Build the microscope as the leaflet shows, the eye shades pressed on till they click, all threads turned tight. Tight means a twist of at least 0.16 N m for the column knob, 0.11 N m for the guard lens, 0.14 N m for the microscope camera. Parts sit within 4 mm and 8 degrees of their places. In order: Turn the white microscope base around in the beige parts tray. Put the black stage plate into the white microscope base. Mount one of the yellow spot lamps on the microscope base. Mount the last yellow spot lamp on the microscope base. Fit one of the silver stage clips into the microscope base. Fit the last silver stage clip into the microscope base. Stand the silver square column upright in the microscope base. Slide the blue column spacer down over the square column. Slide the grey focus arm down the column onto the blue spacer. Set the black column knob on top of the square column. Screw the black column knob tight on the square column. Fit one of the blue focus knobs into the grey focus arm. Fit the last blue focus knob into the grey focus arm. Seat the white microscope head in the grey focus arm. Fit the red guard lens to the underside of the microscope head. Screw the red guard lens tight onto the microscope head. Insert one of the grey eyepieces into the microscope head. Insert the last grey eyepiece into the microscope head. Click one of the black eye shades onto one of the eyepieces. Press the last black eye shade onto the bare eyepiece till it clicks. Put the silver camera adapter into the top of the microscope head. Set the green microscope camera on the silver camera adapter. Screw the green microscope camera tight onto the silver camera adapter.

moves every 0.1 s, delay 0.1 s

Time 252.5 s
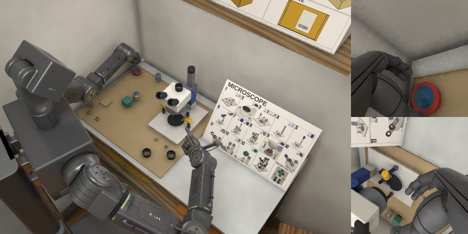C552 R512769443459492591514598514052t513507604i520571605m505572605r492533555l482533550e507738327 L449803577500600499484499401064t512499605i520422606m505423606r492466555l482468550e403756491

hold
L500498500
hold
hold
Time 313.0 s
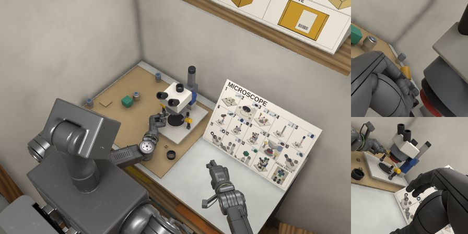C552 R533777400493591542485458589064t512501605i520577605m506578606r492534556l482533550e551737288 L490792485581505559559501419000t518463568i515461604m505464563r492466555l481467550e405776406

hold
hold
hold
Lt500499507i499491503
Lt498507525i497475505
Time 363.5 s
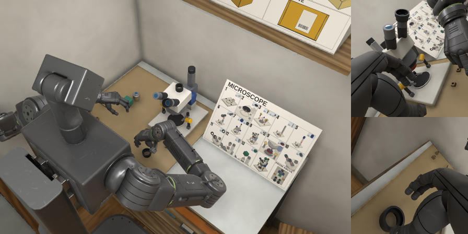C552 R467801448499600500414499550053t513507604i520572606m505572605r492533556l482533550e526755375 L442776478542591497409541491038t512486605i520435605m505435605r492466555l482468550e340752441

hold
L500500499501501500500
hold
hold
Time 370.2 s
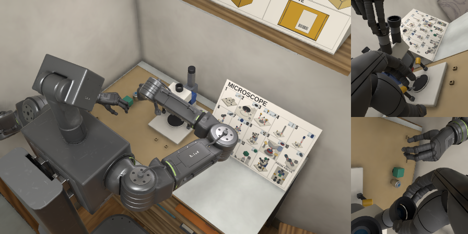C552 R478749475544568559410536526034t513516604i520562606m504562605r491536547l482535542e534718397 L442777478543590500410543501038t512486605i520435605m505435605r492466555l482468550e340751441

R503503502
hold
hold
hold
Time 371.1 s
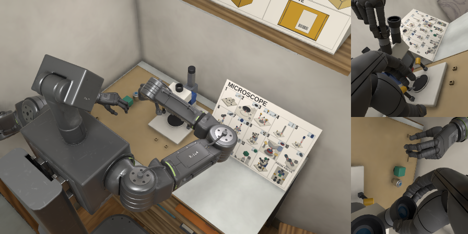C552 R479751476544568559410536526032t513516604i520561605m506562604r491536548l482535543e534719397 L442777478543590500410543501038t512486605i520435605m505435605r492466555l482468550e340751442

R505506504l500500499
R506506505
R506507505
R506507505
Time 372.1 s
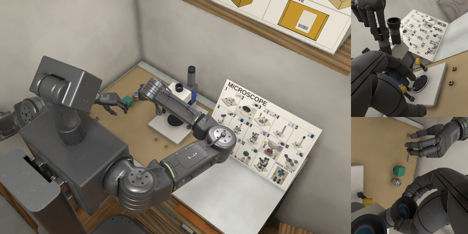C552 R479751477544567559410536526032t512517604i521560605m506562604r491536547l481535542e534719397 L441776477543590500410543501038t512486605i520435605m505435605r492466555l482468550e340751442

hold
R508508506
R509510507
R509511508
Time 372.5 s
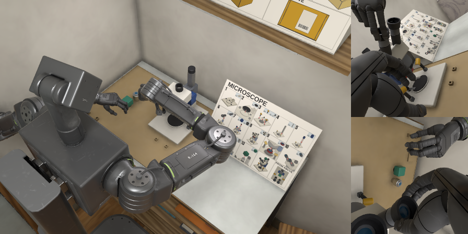C552 R479751477544567559410536526032t512517604i521560605m506562604r491536547l481535542e534719397 L441776477543590500410543501038t512486605i520435605m505435605r492466555l482468550e340751442

R510511509
hold
R510510508
R510511508
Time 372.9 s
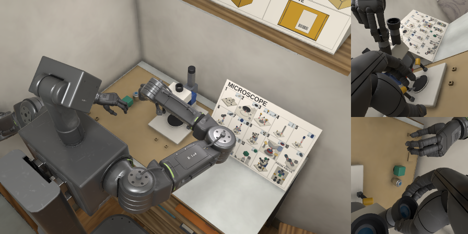C552 R479752477544567560410536526032t511517604i521560605m506562604r491536547l481535542e534720397 L441776477543590500410543501038t512486605i520435605m505435605r492466555l482468550e340751442

R511512508
R511512509
hold
R507507506
R507508506
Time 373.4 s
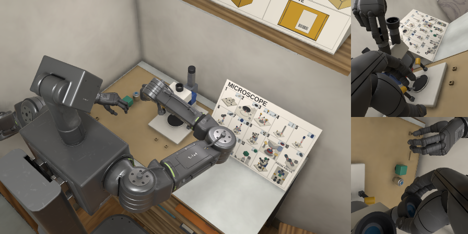C552 R480753479544568559410536526026t511520603i521556604m506562605r491536547l481535542e534720397 L441777478543590500410543501038t512486605i520435605m505435605r492466555l482468550e340751442

hold
R508508507
hold
hold
R507506505
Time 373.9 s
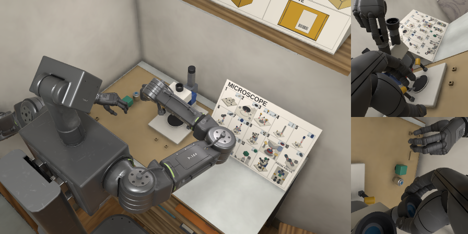C552 R480753479544567559410536526026t511521603i521556604m506562605r491536547l481535542e534720397 L441776477543590500410543501038t512486605i520435605m505435605r492466555l482468550e340751442

R505505503t505536484i496483494m499479493
R505504503t502513497i499494499m500492499
Rt500499500i500501500m501500500
Ri501501500m500501500
Rt500499500i500502500m500501500
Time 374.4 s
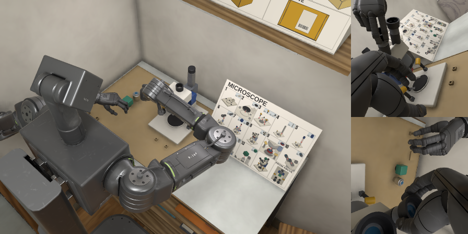C552 R480754479544568559410536526028t511519604i521557605m506563605r491536547l481535542e534720397 L441777478543590500410543501038t512486605i520435605m505435605r492466555l482468550e340751442

Rt500498500i500502500m500502500
Rt500493500i500506500m500506500r500499501l500500501
Rt501488500i499511500m500511500r500500503l501498502
Rt501489501i499512501r500499504l500499503
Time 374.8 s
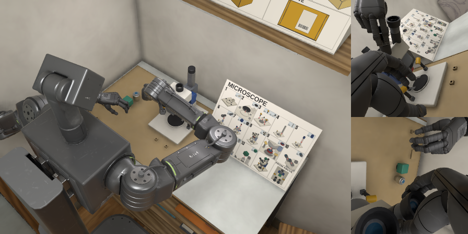C552 R481754480544568559410536526033t511517604i521560605m506565605r491536547l481535543e534720397 L442777478543590500410543501038t512486605i520435605m505435605r492466555l482468550e340751442

Rm500505500r500497504l501498505
Rm499500500r500498505l500499503
Rm500498500r500500503
R499498497r500501503l500500501
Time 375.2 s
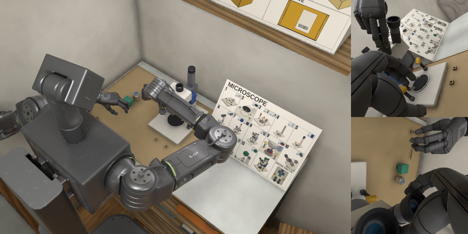C552 R481754480544568559410536526054t512506605i520571606m506574605r491534552l482533547e534720397 L442777478543590500410543501038t512486605i520435605m505435605r492466555l482468550e340751441

R495492491t500501500m500499500r500500502l501500502
R490484485
R487479480
R487478480l500500501
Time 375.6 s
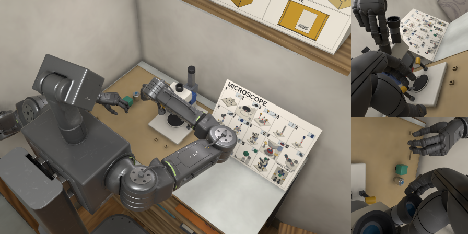C552 R480752478544568559410536526053t512506605i520572606m505572605r491534555l482533549e534720397 L442777478543590500410543501038t512486605i520435605m505435605r492466555l482468550e340751441

R491485486
hold
R499498497
hold
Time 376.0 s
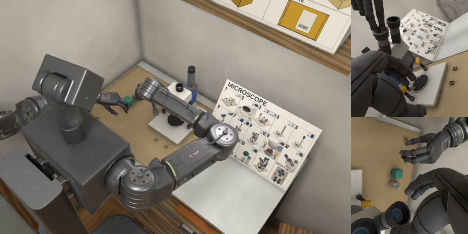C552 R476747473544568559410536526053t512507605i520572606m505572605r491534555l482533550e534717397 L442777478543590500410543501038t512486605i520435605m505435605r492466555l482468550e340751441

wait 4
R500499498
hold
hold
L501514513498499496500t500504500i500496500m500496500
L503529529497499494500
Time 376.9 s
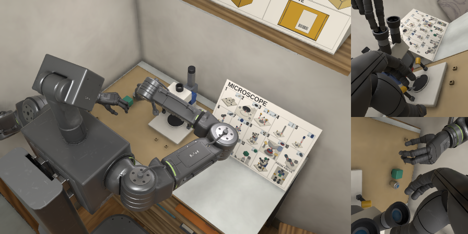C552 R476747473544568559410536526053t512507605i520572606m505572605r491534555l482533550e534717397 L442777478543590500410543501038t512486605i520435605m505435605r492466555l482468550e340751441

L511541547497500496500m500496500
L520542557498503503500
L527534565500506513500
L529524571503508521500
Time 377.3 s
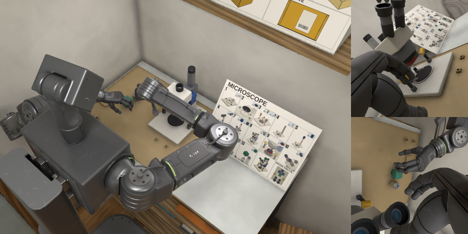C552 R476746473544568559410536526053t512507605i520572606m505572605r491534555l482533550e534717397 L445788491546589496411546500046t512490605i520432605m505431605r492466555l482468550e349757447

L523512574505510528500
L514504573507510530500
L505497562507508527500
L499495548506506521500e541472539
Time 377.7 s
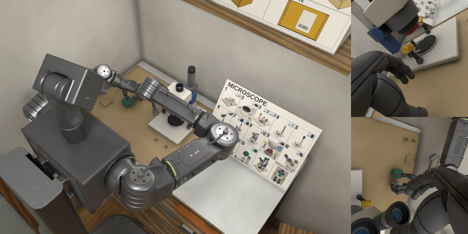C552 R476747473544568559410536526053t512507605i520572606m505572605r491534555l482533550e534717397 L453796516520598495403521512046t512490605i520432605m505431605r492466555l482468550e371754470

L497495528504503513500
L497496513
hold
hold
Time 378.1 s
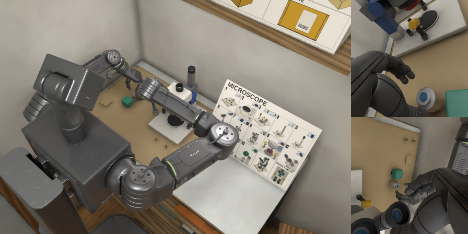C552 R476747473544568559410536526053t512507605i520572606m505572605r491534555l482533550e534717397 L452795529501600499402501518046t512490605i520431605m505431605r492466555l482468550e381747480

hold
hold
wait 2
L501500498
hold
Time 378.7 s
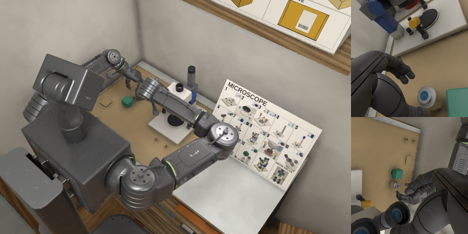C552 R476747473544568559410536526053t512507605i520572606m505572605r491534555l482533550e534717397 L452795529501600500402501518046t512490605i520431605m505431605r492466555l482468550e381747480

hold
hold
L500511497
L499523496500501501500
L499529496
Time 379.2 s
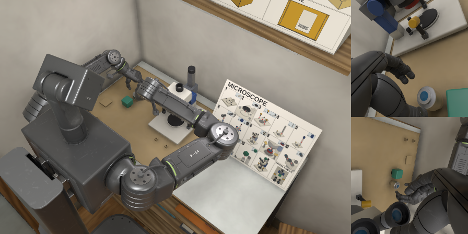C552 R476747473544568559410536526053t512507605i520572606m505572605r491534555l482533550e534717397 L453796529501600500402501518046t512490605i520431605m505431605r492466555l482468550e381747480

L500525498
L500515498
hold
hold
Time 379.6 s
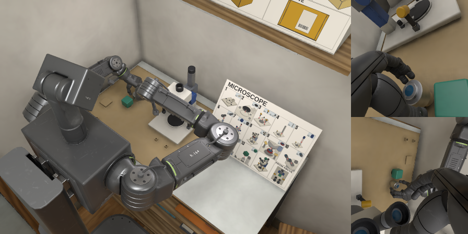C552 R476747473544568559410536526053t512507605i520572606m505572605r491534555l482533550e534717397 L452805528500600500402500519046t512490605i520431605m505431605r492466555l482468550e384750479

Lt500497500i500503500m500503500
L500499499t500494500i500505500m500505500
Lm500505500
Lt500495500i500505500m500505500
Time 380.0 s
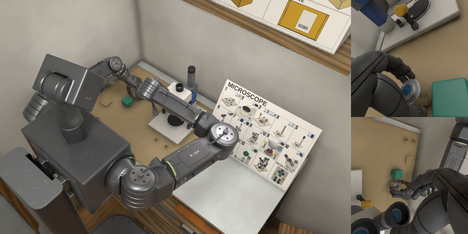C552 R476747473544568559410536526053t512507605i520572606m505572605r491534555l482533550e534717397 L452806528500600500402500519042t512488605i520434605m505433605r492466555l482468550e384750478

Lt500496500i500505500m500505500
Lt500496500i500505500m500505500
Lt501500500i500502500m500505500
Lt501495499i499502500m500502500
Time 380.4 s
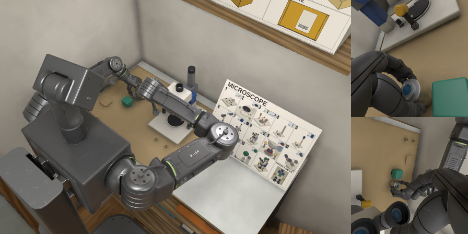C552 R476747473544568559410536526053t512507605i520572606m505572605r491534555l482533550e534717397 L452806528500600500402500519032t512484605i520439605m505439605r492466555l482468550e384750478

Lt501485497i499506499m500505498r500499498l500499498
Lt502476493i499510497m500508496r500500497l501500498
Lt502475493i499512497m499510496
Lt502475493i498513497m499512496r500500498l501500498
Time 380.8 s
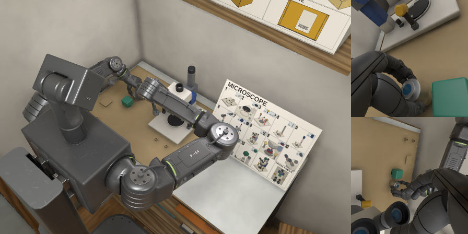C552 R476747473544568559410536526053t512507605i520572606m505572605r491534555l482533550e534717397 L452806528500600500402500519030t513482604i520440605m505440605r492466554l482467549e384750478

L500497498t501476493r500500498
L500493498r500500498l500500498
L500487499r500500498l500500498
L500480499
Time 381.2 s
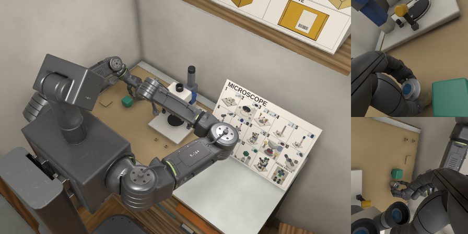C552 R476747473544568559410536526053t512507605i520572606m505572605r491534555l482533550e534717397 L452805528500600500402500519029t512481605i520440605m504440605r492466551l483467547e384750478

L500477499r500500498l500500498
L500481498
hold
Lr499499499l500499499
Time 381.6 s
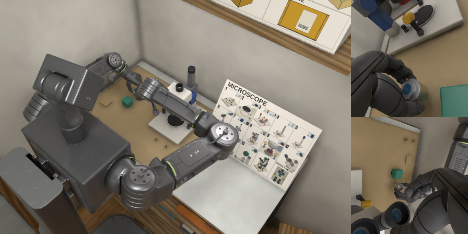C552 R476747473544568559410536526053t512507605i520572606m505572605r491534555l482533550e534717397 L452799528500600500402500518029t512481605i520440605m504440605r492466549l482467545e382748479

hold
hold
L514485492501499503500
L529471485502499506500r500499499l500499499e509484513
L543454478502499509500e514471522
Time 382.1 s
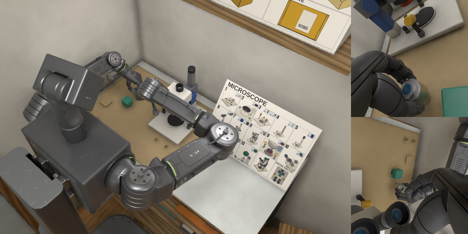C552 R476747473544568559410536526053t512507605i520572606m505572605r491534555l482533550e534717397 L453797528499600500402499518029t512481605i520440605m504440605r491466548l482466544e382748480

L547446474502499510500e518459527
L546441472502499509500e523454528
L544438472502499508500e526450525
L542436471501499506500e528447522
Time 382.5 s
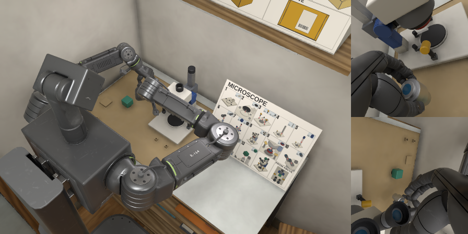C552 R476747473544568559410536526053t512507605i520572606m505572605r491534555l482533550e534717397 L468781520488599503402488517029t512481605i520440605m504440605r492465547l482465543e387736488

L540435471e529445518
L540435469e528444513
L541438468499500498500e530453508
L545448466498500492500e529471503
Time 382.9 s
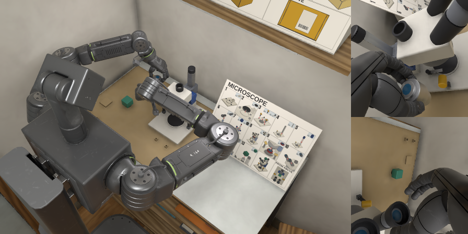C552 R476747473544568559410536526053t512507605i520572606m505572605r491534555l482533550e534717397 L482759511483598504403482516029t512481605i520440605m504440605r492465547l482465543e396718494

L548462466497501488500e528489499
L545480471497501485500e523503497
L537496478497501486500e519513496
L523503487t501477492i499513496r500499500e511516496
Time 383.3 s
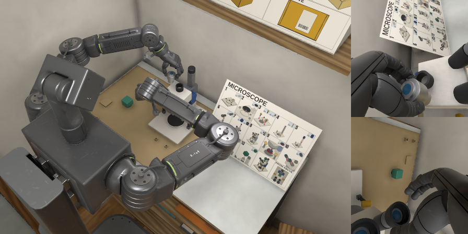C552 R476747473544568559410536526053t512507605i520572606m505572605r491534555l482533550e534717397 L498745499493600501402493517029t512481605i520440605m504440605r492465547l482465543e405710495

L511503493499500495500e507510498
hold
hold
L499499499
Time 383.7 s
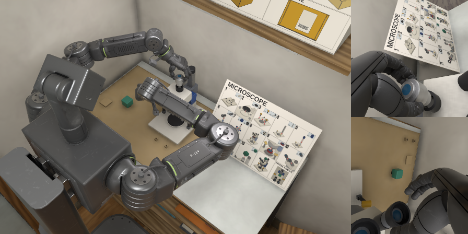C552 R476747473544568559410536526053t512507605i520572606m505572605r491534555l482533550e534717397 L504746496502600499402502517028t511481604i521441605m504440605r492464547l482465543e408714494

hold
hold
L499501499t504476493i498512497
L499503499501500499500
L499505499
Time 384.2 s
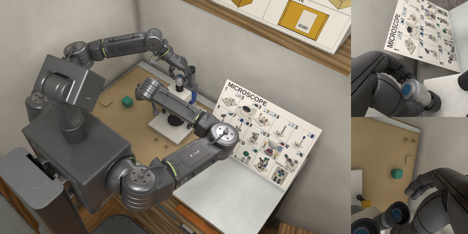C552 R476747473544568559410536526053t512507605i520572606m505572605r491534555l482533550e534717397 L504746496502600500402502517028t511481604i520441605m504440605r492464547l482465543e408714494

L499506499502500499500
L499506499
L499506498
L500506498
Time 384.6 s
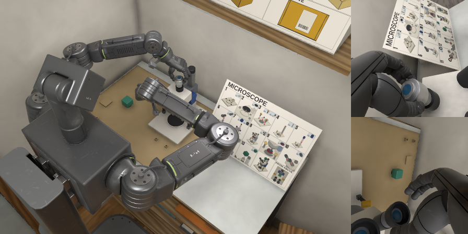C552 R476747473544568559410536526053t512507605i520572606m505572605r491534555l482533550e534717397 L504748497503600501402503517028t512482604i520440605m504440605r492464547l482465543e407715494

L500506499
L500507499
L500507499
L500506499
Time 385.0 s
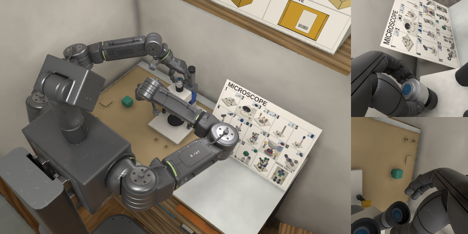C552 R476747473544568559410536526053t512507605i520572606m505572605r491534555l482533550e534717397 L504751497503600501402503517028t513481604i520440605m504440605r492464547l482465543e407716494

L499506498
L499506498
L499505498
L500503499
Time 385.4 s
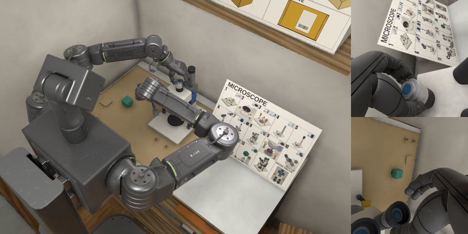C552 R476747473544568559410536526053t512507605i520572606m505572605r491534555l482533550e534717397 L504753497503600501402503517028t513481604i520440605m504440605r492464547l482465543e407717494

hold
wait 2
L500499499
hold
hold
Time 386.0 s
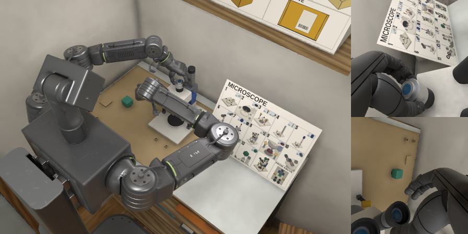C552 R476747473544568559410536526053t512507605i520572606m505572605r491534555l482533550e534717397 L504753497503600501402503517028t513481604i520440605m504440605r492464547l482465543e407718493

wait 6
Lt501487497i499506499m500506498
Lt500501500i500501500m500501500
Li500499500m500499500
Lt500501500i500498500m500498500
Lt500501500i500498500m500498500
Lt500502500i500497500m500497500
Lt500507500i500494500m500494500r500500501l500500502
Lt500505500i500495500r500503503l500501503
Lm501497500r500502505l500502505
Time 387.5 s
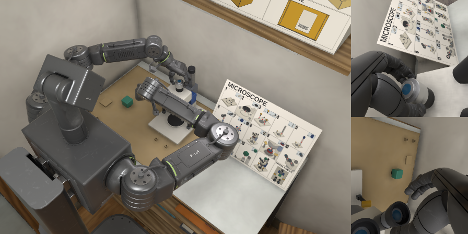C552 R476747473544568559410536526053t512507605i520572606m505572605r491534555l482533550e534717397 L504753497503600501402503517038t512486604i520436605m504436605r492464547l482465543e407718493

Lr500501503
L499493498r500500502l500500503
L499481498r500500502l501500501
L497470492499505496500l501500501
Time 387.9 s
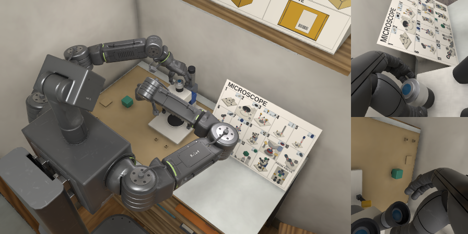C552 R476747473544568559410536526053t512507605i520572606m505572605r491534555l482533550e534717397 L504753497503600501402503517044t512489604i520432605m505432605r492466552l481467548e407718493

L495464481497512490500r500500502l501500501
L493469470494519483500r500500502l500500501
L491482463491523478500l500500501
L491496462489523477500
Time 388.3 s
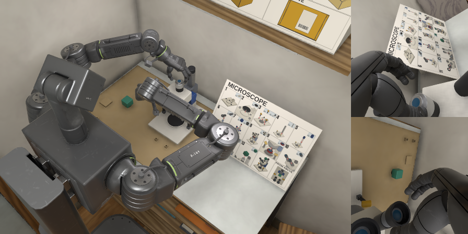C552 R476747473544568559410536526053t512507605i520572606m505572605r491534555l482533550e534717397 L503742492512599498405513528044t512489604i520432605m505433605r492466554l482467549e404716494

L492504464489518479500r500500501
L494505472492512485500
L496503482495506491500
hold
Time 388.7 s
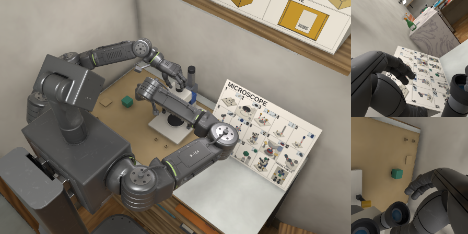C552 R476747473544568559410536526053t512507605i520572606m505572605r491534555l482533550e534717397 L501742479534592481420539545044t512489604i520432605m505433605r492466555l482467550e397726492

hold
hold
hold
R500498499 L500498499
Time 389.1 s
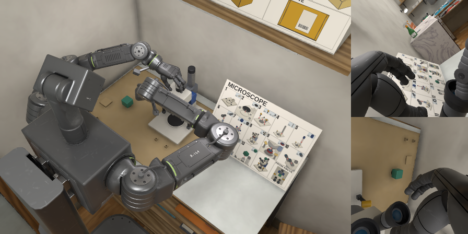C552 R476747473544568559410536526053t512507605i520572606m505572605r491534555l482533550e534717397 L501742478536591479422542546044t512489604i520432605m505433605r492466555l482467550e396728492

R500493499e500494500 L500493499e502492501
R500486499e500487500 L500486499e502484501
R500478498e500479500 L500479498e502477501
R499472498e500475501 L500472498e502475500
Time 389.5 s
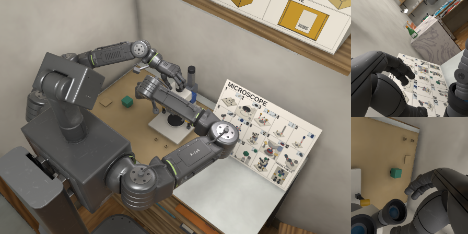C552 R476744473544568559410536526053t512507605i520572606m505572605r491534555l482533550e534715397 L501739478536591478422542546044t512489604i520432605m505433605r492466555l482467550e396726492

R499469498e500472501 L500469498e503473500
R500469498e500472501 L500469499e503472500
R500471499e500473500 L500471499e502473500
R500473499e500474500 L500473499e502474500
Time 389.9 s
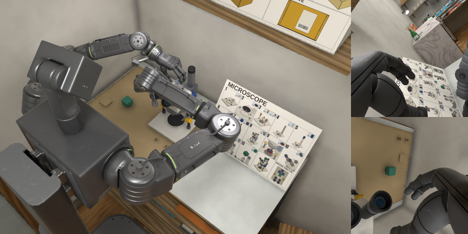C552 R476733473544568559410536526053t512507605i520572606m505572605r491534555l482533550e534706397 L501729478536591478422542546044t512489604i520432605m505433605r492466555l482467550e396717492

R500474499e500474500 L500473498e502475500
R500475498e500475500 L500475498e502475500
R500475498e500476500 L500475498e502476500
R500476498e500477500 L499476498e501477500
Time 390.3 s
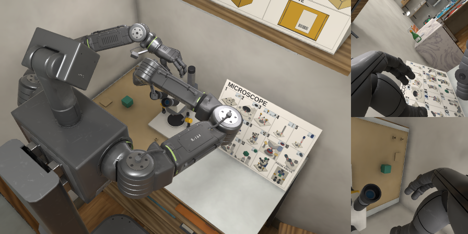C552 R476725473544568559410536526053t512507605i520572606m505572605r491534555l482533550e534697398 L501720478536591478422542546044t512489604i520432605m505433605r492466555l482467550e396707492

R500476498e500478500 L499476498e502478500
R500478499e500479500 L500478499e502478499
R500475499e500476500 L500475499e502476500
R500476499e500476500 L500476499e502476500
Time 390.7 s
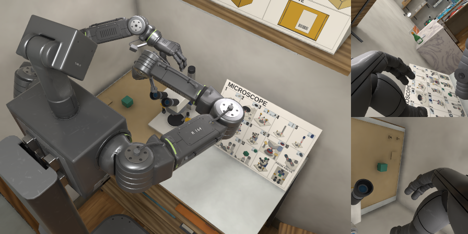C552 R476717473544568559410536526053t512507605i520572606m505572605r491534555l482533550e534689397 L501712478536591479422542546044t512489604i520432605m505433605r492466555l482467550e396700492

R500477498e500477500 L500476498e502477500
R500480498e500480499 L500480498e502479499
R500485498e500483499 L500485498e501482499
hold
